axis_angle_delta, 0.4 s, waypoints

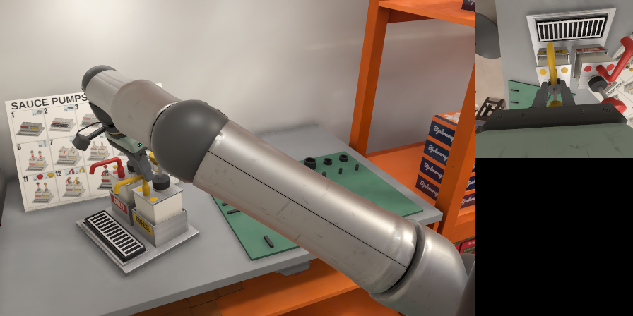R 630 286 990, 10 -25 -96, 92 39 -1, 24. Camera -176 382 1458, 81 -32 -48, -37 -93 -1

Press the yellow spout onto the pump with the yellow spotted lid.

position: 0.1 -0.5 8.3; rotation: 0.63 0.37 -0.68 0.1; gripper: 3.0
